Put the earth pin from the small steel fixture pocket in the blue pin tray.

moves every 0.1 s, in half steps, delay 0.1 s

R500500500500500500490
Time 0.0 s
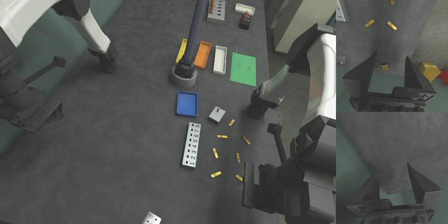C551 R432631346502600501595499468075 L572633300499600501595502469075

R514500503498496500500
R537500508494490499488
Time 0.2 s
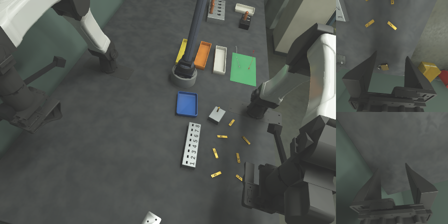C551 R432631346502600501595499468065 L572633301499600501595502469075

R572498516489480495500
R610494522481470494490
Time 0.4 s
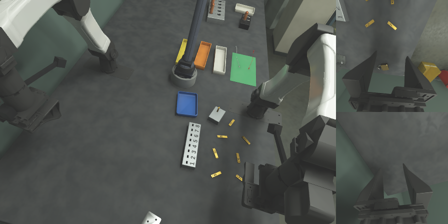C551 R435633348502600503595499470054 L572633301499600501595502469075

R638484522471462492500
R655478520463456490490
